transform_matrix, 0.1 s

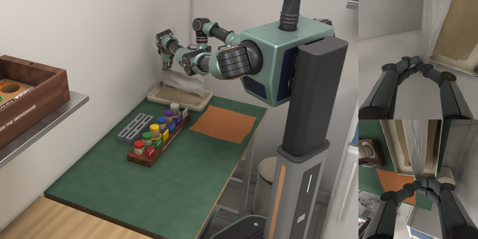R 605 -85 144, -30 18 -94, 49 -81 -31, 0, tips 0 -4 142, 12 6 145, -12 4 144. L 761 18 144, 39 -34 -86, -45 75 -49, 0, tips 0 4 142, 12 -4 145, -12 -7 144. Base. Camera -873 1196 1106, 67 -51 -54, -60 -80 2
right matrix: 0.819 0.492 -0.296 0.605 0.553 -0.814 0.175 -0.085 -0.155 -0.307 -0.939 0.144; gripper: 0.000; thumb: 0.000 -0.004 0.142; index: 0.012 0.006 0.145; middle: -0.012 0.004 0.144
left matrix: -0.807 -0.447 0.386 0.761 -0.574 0.746 -0.337 0.018 -0.138 -0.494 -0.859 0.144; gripper: 0.000; thumb: 0.000 0.004 0.142; index: 0.012 -0.004 0.145; middle: -0.012 -0.007 0.144
base: 0.000 0.000 0.000

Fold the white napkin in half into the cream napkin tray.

right matrix: 0.823 0.500 -0.270 0.605 0.552 -0.816 0.170 -0.087 -0.135 -0.289 -0.948 0.142; thumb: 0.000 0.011 0.133; index: 0.012 -0.008 0.138; middle: -0.012 -0.005 0.139
left matrix: -0.804 -0.450 0.388 0.762 -0.578 0.742 -0.338 0.018 -0.136 -0.497 -0.857 0.143; thumb: 0.000 -0.010 0.134; index: 0.012 0.008 0.139; middle: -0.012 0.006 0.138
